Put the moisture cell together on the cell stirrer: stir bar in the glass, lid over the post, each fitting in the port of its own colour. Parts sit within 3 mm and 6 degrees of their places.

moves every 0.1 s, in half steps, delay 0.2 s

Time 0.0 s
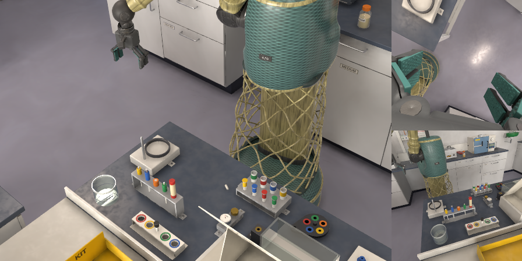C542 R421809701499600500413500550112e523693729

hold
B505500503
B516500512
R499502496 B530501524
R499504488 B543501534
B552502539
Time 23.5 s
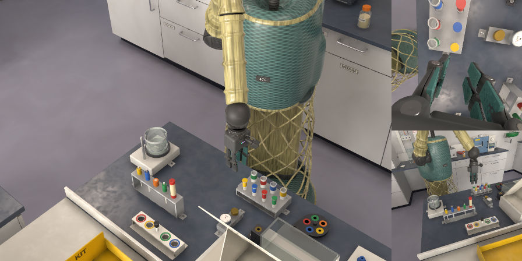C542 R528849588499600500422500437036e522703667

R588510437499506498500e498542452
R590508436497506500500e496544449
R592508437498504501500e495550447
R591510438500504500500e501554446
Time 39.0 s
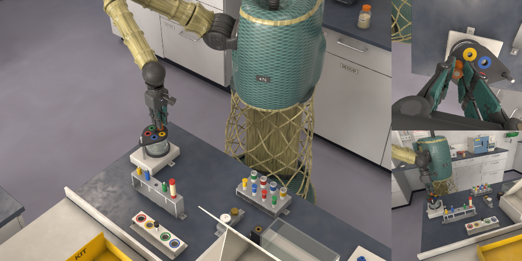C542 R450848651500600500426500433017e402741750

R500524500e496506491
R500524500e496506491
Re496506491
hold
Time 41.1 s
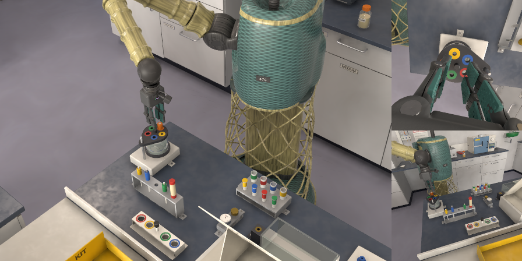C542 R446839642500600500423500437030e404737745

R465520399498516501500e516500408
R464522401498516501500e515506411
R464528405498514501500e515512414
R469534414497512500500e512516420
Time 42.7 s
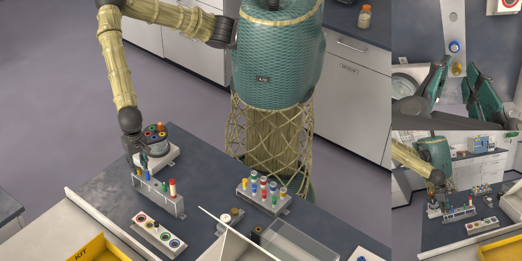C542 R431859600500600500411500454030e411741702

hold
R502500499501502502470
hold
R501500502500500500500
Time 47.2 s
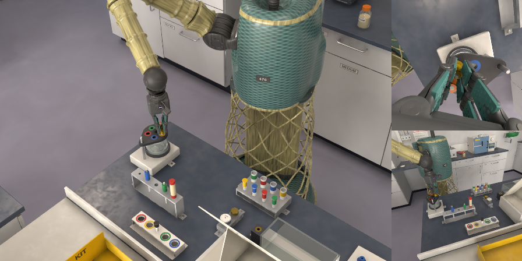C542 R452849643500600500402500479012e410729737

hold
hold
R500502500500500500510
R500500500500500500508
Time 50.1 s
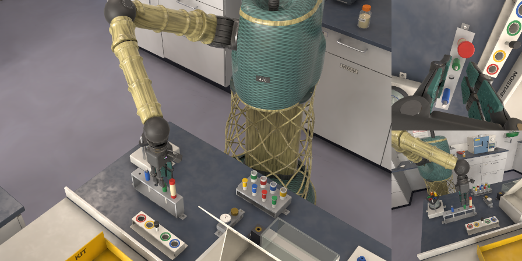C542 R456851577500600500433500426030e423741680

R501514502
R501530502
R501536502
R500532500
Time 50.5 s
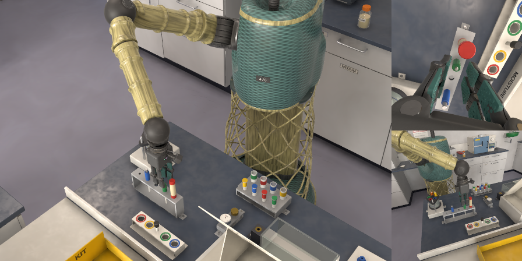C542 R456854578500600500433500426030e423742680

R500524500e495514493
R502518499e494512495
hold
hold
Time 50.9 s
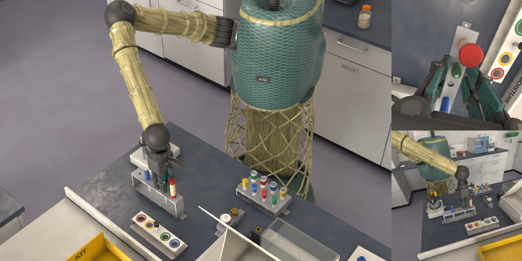C542 R456860578500600500433500426030e422744678

R501498502
R501498502500500500470
hold
hold
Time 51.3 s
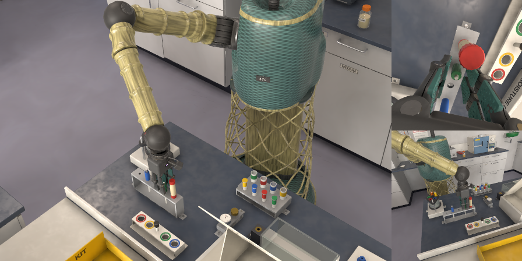C542 R456861578500600500433500426024e422745677

hold
hold
hold
R500480500
R500458500
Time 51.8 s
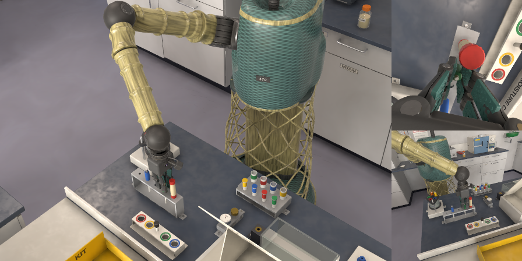C542 R456861578500600500433500426012e422745677

R501430502
R501414502e505468528
R503404500e504468529
R501404504501498502500e503468532
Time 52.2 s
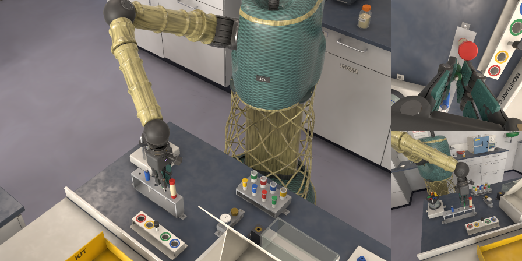C542 R456850578500600500433500426012e423739682

R496416525501494502500
R491434553500490500500
R485458579500482500500
R481476594502476499500e454500591
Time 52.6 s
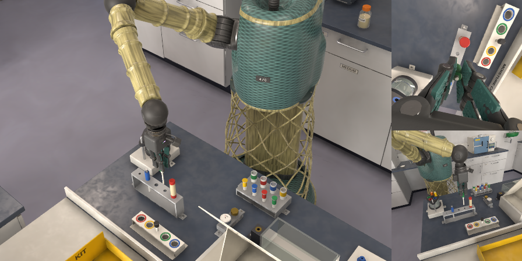C542 R455833580500600500434500424012e422734688

R480488600502472499500e450512595
R479492601503472500500e454516597
R480492603503474500500e456522597
R481492604501472502500e457528602
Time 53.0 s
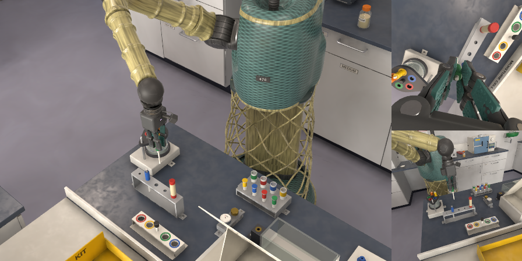C542 R452826599500600499448499415012e413733708

R481492604501472502500e458534603
R481492604503472500500e461544604
R481492602502472499500
R480494600503474500500
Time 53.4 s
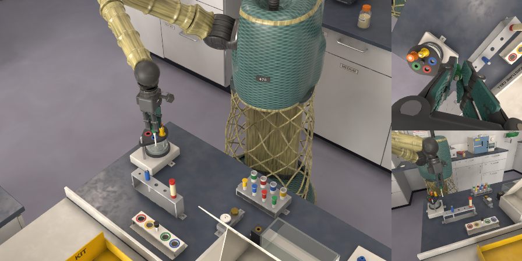C542 R447824621500600499466499406012e404739731

R482500599503478500500
R484508588503482500500e469582584
R488520560503490500500e469584554
R493528532503496500500e477568523
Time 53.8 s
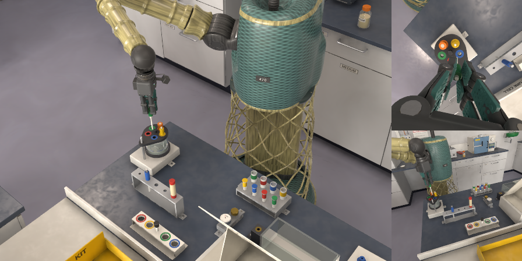C542 R442823646500600499487499401012e394758759

R498520511e487538506
hold
hold
hold
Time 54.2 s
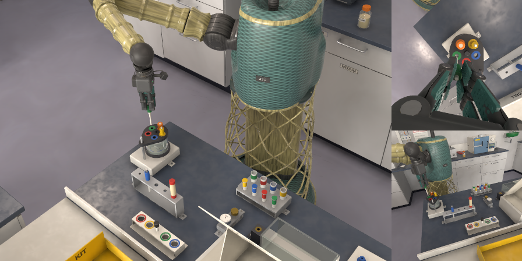C542 R441827652500600500490500401012e391767762

R503512500
R503524500e493522497
R503528500e489534495
R502530499e491530494
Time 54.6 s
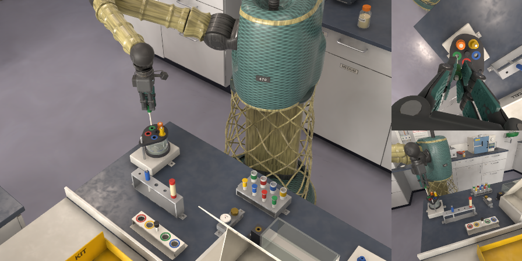C542 R441828652500600500490500401012e391767761

R502538499e495518496
R503546500
R503550500
R500548500
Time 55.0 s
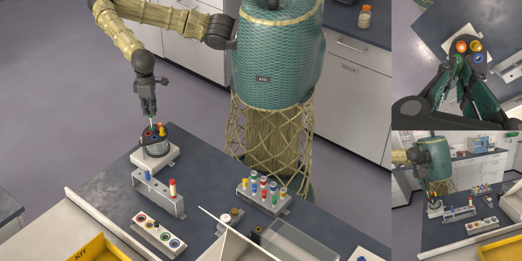C542 R441836652500600500490500401012e389773760

R502538499
R502528499
R503520498
R503516498
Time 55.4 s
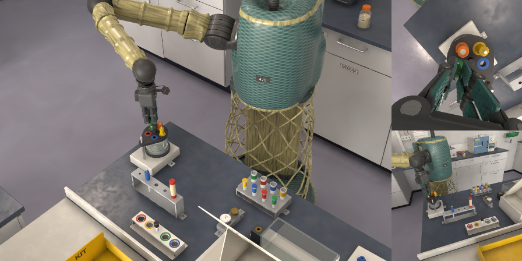C542 R441847652500600500490500401012e389775759

R503510498
hold
hold
R503502500500500500510
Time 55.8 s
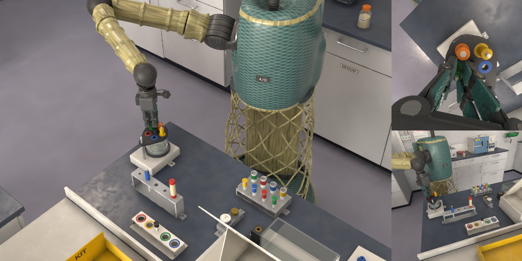C542 R442849652500600500490500401012e388775758

R503500500500500500508
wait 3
R502500499
hold
hold
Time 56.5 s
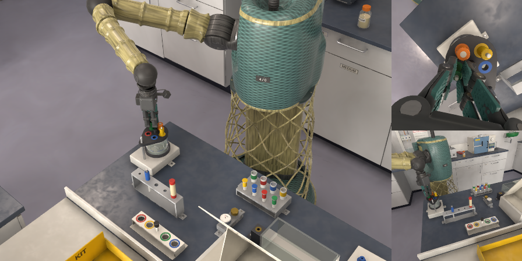C542 R442849652500600500490500401020e389775758

hold
R501476502
R502452499500500500510
R501440487500498500500
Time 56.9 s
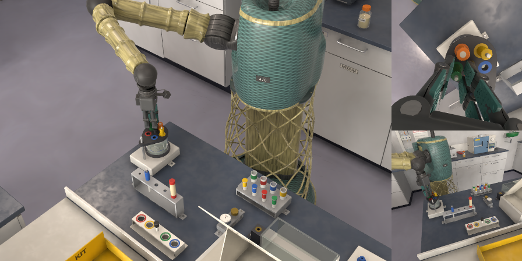C542 R442848652500600500490500401020e389775759

R501442470500492500500e507464478
R499464440500482500500e512448447
R499488415500474500500e516436420
R498504401500470500500e520440404
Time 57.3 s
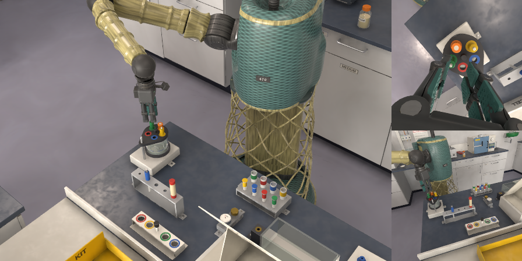C542 R442837647500600500494500400030e390770757

R497512396500466500500e520456400
R497516396500464500500e520468400
R496518397497466500500e520478404
R496518397497466500500e522486406
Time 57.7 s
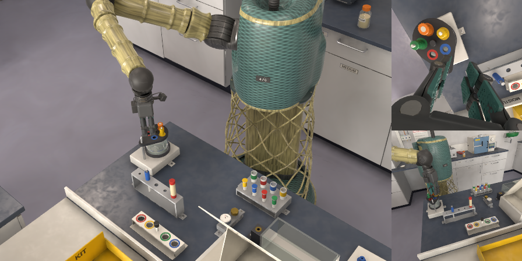C542 R441838623500600501521501402030e395756731

R497520399498466501500e523494408
R496524405498470501500e523502412
R496530415497476500500e520508422
R498534442497486500500e512512445
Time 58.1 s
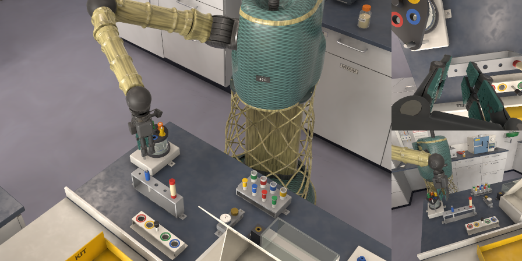C542 R440842604500600501542501409030e399754715

R498532470
R499518488498498501500
R502506499
hold
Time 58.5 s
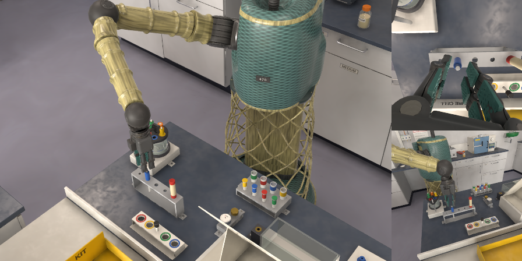C542 R439849593500600501550500413030e403756702

hold
R500518500
R502536499
R503546500
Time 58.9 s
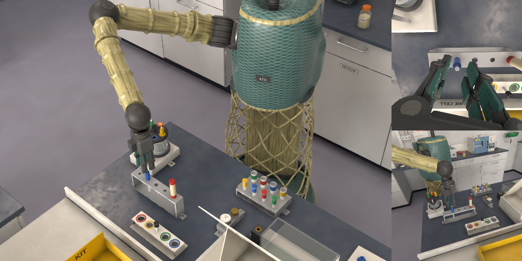C542 R439849593500600500550500414030e403756702

R503542500
R501534502e495518496
R500522500
R500510500
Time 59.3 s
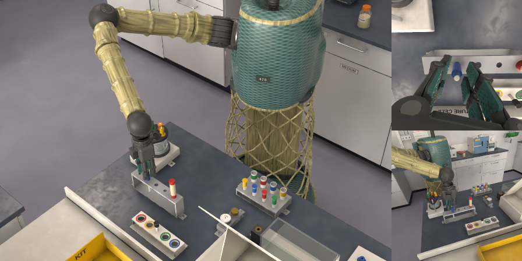C542 R440859593500600500550500414030e402759699

hold
R503500500
R503500500500500500470
hold
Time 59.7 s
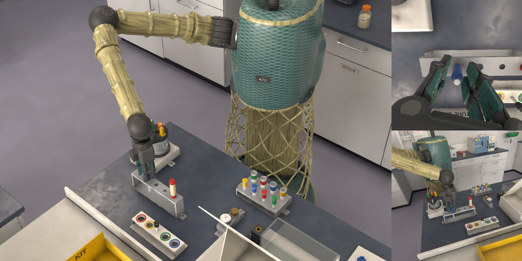C542 R439861593500600500550500414030e402760699

hold
hold
hold
hold
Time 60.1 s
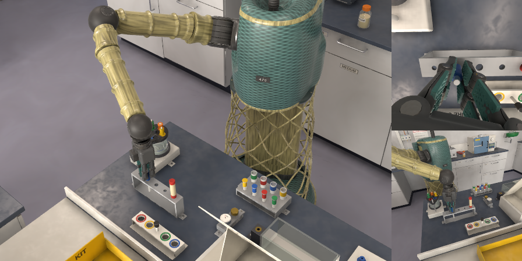C542 R439861593500600500550500414013e402760699

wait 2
R500480500
R500456500
R503430500
R503414500e502474523
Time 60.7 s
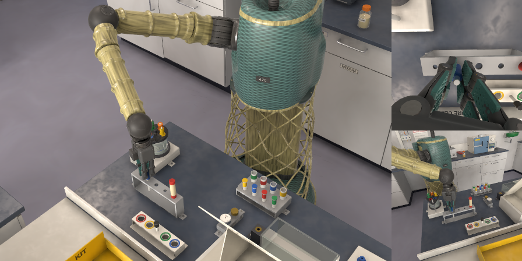C542 R439857593500600500550500414013e402758700

R502404503500500500500e501472526
R501404512e502470530
R505418538e496474550
R510438569e487484568
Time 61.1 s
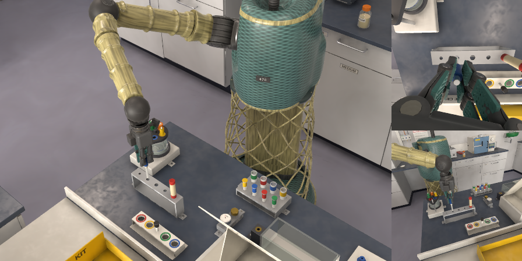C542 R439837594500600499550499413013e403752706

R510456591e479496584
R510468601e474508592
R511478602e474518592
R513482604e476524593
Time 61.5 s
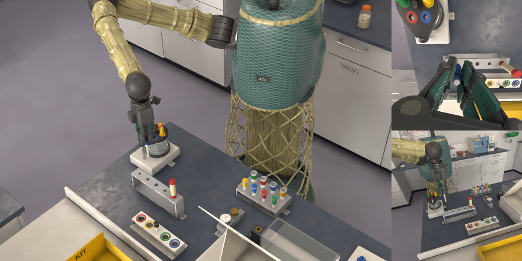C542 R441826612500600499550499413013e399751723

R514488603e478530589
R513496594e480538578
R508512566
R504522537
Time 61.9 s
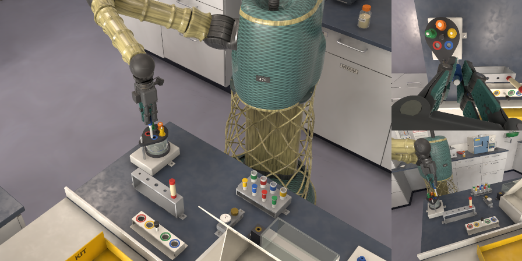C542 R444824631500600499550499414013e395756739

R504518512
R504506502
hold
hold
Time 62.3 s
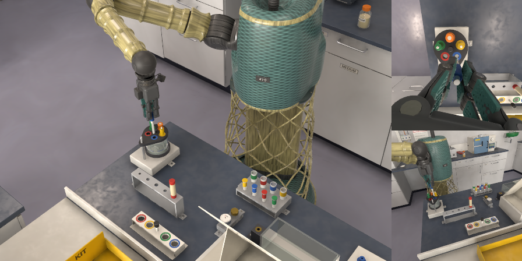C542 R444827638501600500550500414013e392761746

R500512500
R499524498
R502528499498500501500
R503530500
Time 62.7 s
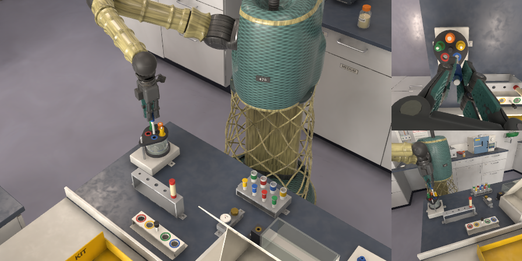C542 R444829638500600500550500413013e392761746

R503540500
R500548500
R499550498
R502548499e495518489
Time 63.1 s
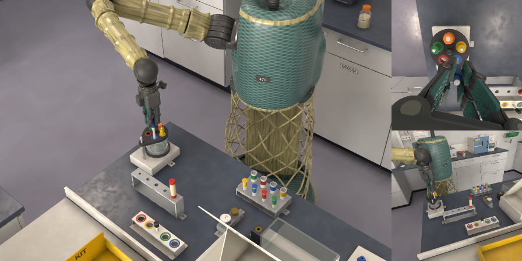C542 R445837638500600500550500414013e391763745

R503538500
R502528499
R502520499
R503518498
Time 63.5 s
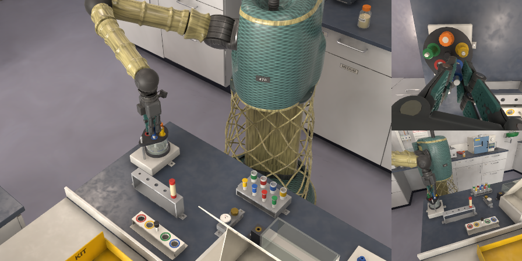C542 R444847638500600500550500413013e390767743

R502512499
hold
hold
R502502499500500500510
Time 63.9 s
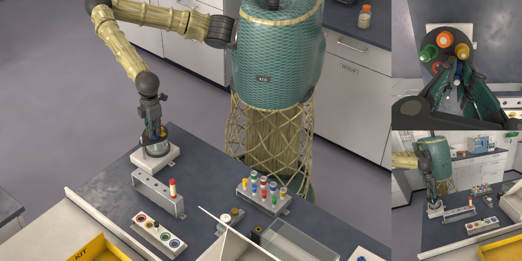C542 R444849638500600499550500413013e390767742

R502500499500500500508
hold
hold
hold
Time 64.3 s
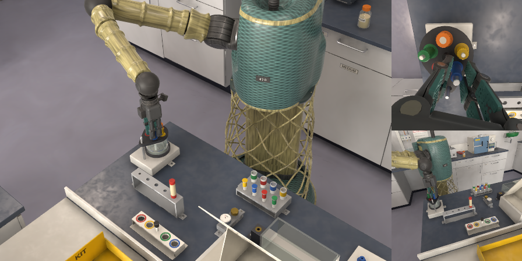C542 R444849637500600499550500413021e390767742

hold
hold
R501474502
R501448502500500500512
R502428496e507482507
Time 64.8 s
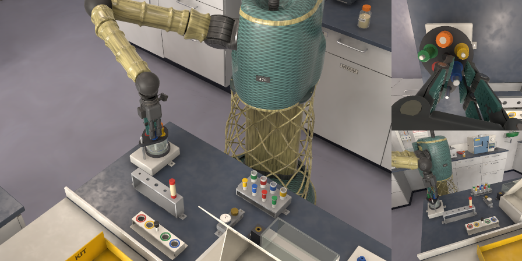C542 R444849638500600500550500413021e390767742

R505420487e511472495
R514436458e518456463
R522462431e527444427
R528488409e532446404
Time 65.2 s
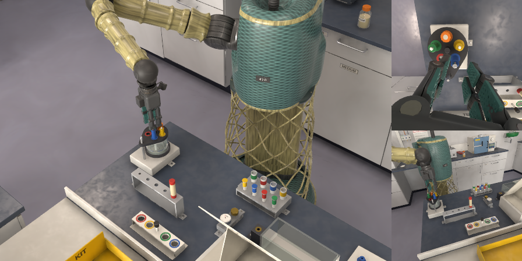C542 R445832634500600499550499413033e393760741

R530500398e535454394
R531508395500500500500e537464390
R532510396e538474392
R533512395e541482395
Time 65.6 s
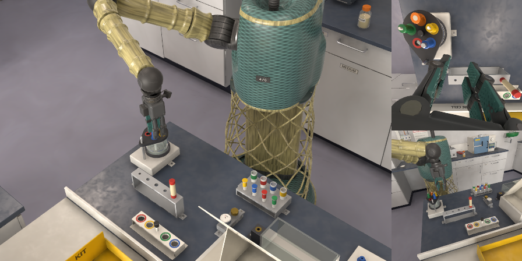C542 R451831616500600500550500413033e398751725

R531512395e541490399
R531512395e544496403
R530512398e545500404
R530518400e546508409
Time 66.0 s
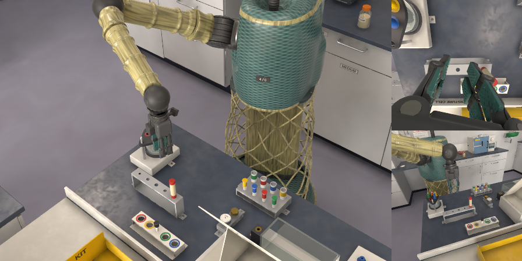C542 R457833593500600501550501413033e408747701

R527526410
R518532438
R508530467
R502518489497500500500
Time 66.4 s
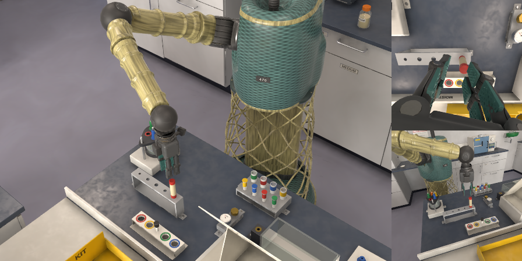C542 R464839572500600501550501413033e419749678

hold
hold
hold
R500516500
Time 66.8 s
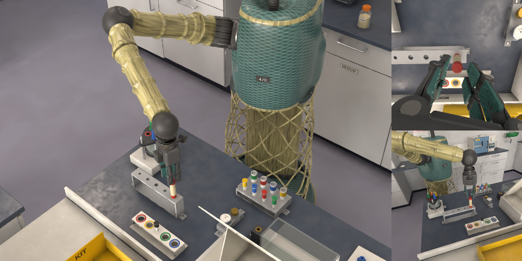C542 R464841570500600500550500413033e420750677

R500532500
R500538500
R502532499e494516495
R503524500
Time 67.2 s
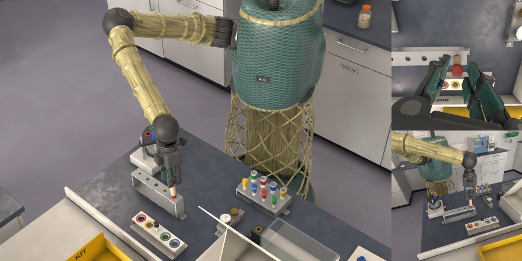C542 R464846570500600500550500414033e420751676

R501518502
R500510500
hold
hold
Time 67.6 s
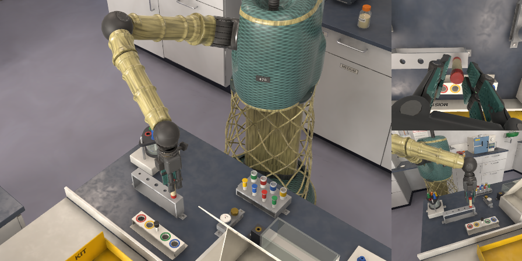C542 R464851570500600500550500414033e419754674

R501498502500500500467
hold
R502500499
hold
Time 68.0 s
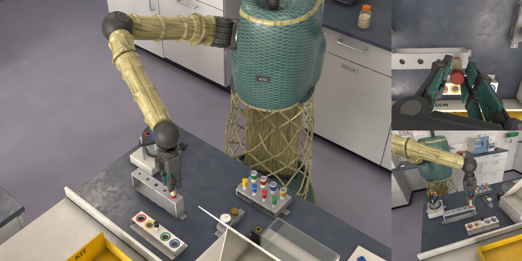C542 R464851570500600500550500414018e419754674

hold
hold
R500480500
R500458503
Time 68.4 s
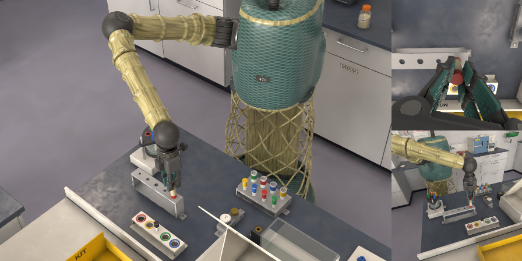C542 R464851570500600500550500414016e419754674

R496434512
R492428527e488474538
R484434553e474478560
R472452579e464482580
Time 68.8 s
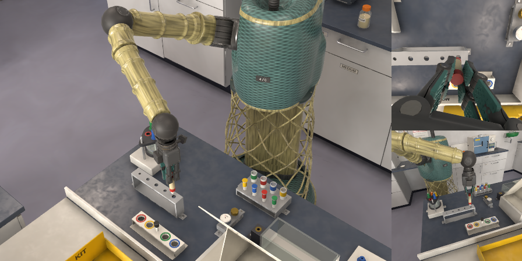C542 R463839573500600499550499413016e418748680

R467462592e456488590
R466470598e455496596
R466476598e458502596
R466476598e461508597
